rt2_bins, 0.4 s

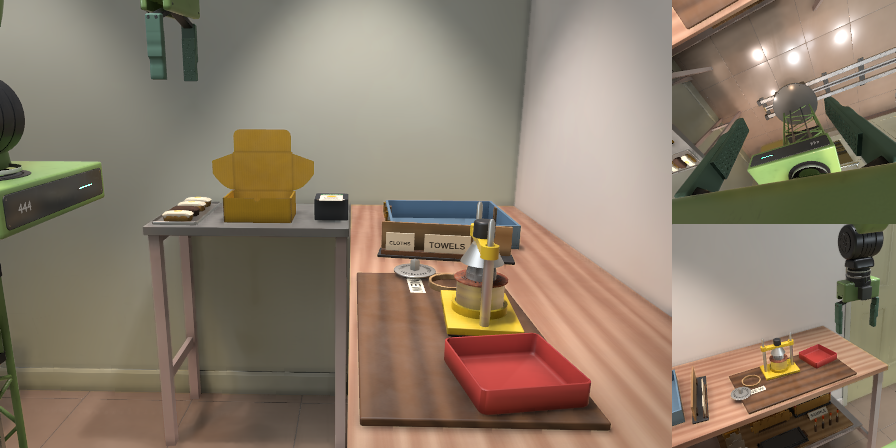R 445 -39 1268, -1 0 -100, -12 -99 0, 104. Base. Camera 734 -918 1237, -4 97 -24, 100 4 0

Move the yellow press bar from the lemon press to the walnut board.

0 199 135 102 128 127 130 0 128 128 128
